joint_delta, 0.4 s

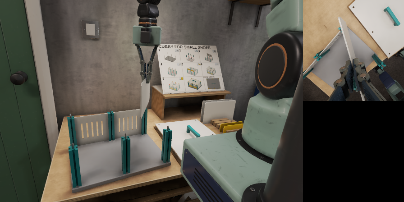R joints 21 26 46 102 -21 61 59, 481 122 310, 0 0 -100, -44 -90 0, 3. Torso joints 403. Base. Camera -166 328 453, 89 -32 -33, -32 -95 4

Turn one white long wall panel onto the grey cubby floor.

R398530536460471529493497 B500500500
